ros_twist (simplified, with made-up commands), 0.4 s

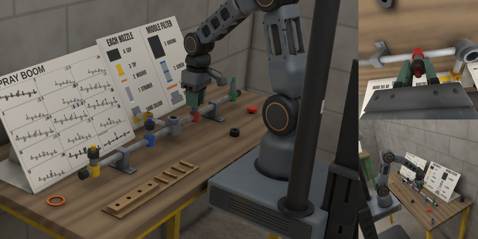R 415 -80 96, 0 0 -100, -4 100 0, 29. Base. Camera -529 1365 798, 52 -75 -41, -81 -59 5

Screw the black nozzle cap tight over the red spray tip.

twist: {linear: {x: 0.000, y: 0.000, z: 0.000}, angular: {x: 0.00, y: 0.00, z: -0.01}}
gripper: {position: 0.044}
cmd_vel: {linear: {x: 0.000, y: 0.000}, angular: {z: 0.000}}
